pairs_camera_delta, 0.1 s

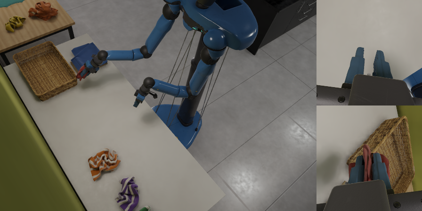R -546 -222 1933, -72 56 41, -61 -22 -76, 15. L -154 -10 1838, -43 60 67, 20 -66 72, 19. Base. Camera 2554, 8 -55 -83

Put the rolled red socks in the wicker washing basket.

R: position x=+0 y=+0 z=+0 rotation rx=+0.1 ry=-0.1 rz=+0.1 grip=-5 | L: position x=+0 y=+0 z=+0 | base forward=+2 left=-9 turn_left=+0.3
